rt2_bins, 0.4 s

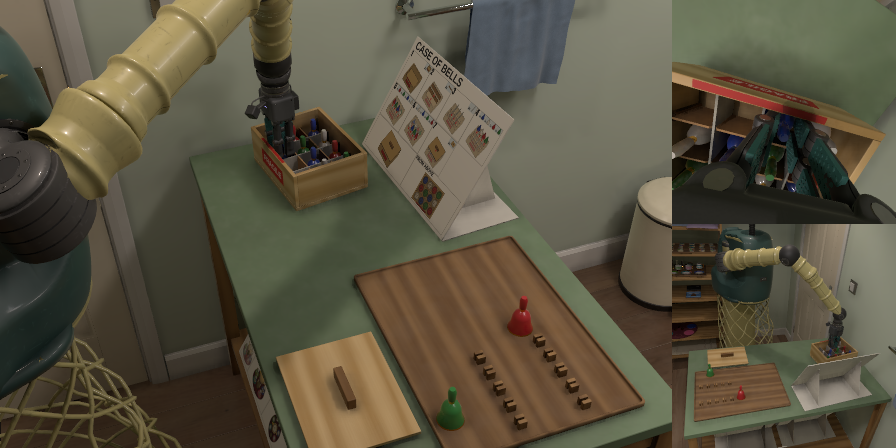R 770 177 81, 0 0 -100, 26 97 0, 20. Base. Camera -190 -1130 1125, 51 59 -62, 74 -67 -4

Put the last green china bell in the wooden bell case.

0 128 128 136 128 128 128 210 128 128 128
